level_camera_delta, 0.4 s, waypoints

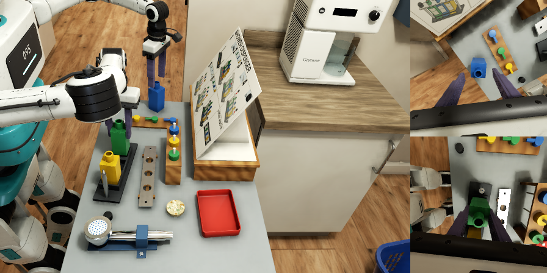R -203 703 799, 0 100 0, 100 0 -6, 46. L -119 676 1097, -1 100 0, -36 0 -93, 72. Base. Camera 1638, 7 65 75, 100 -10 0

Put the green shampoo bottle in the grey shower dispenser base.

R500522500500500500490 L500552500500501499500 B500500500
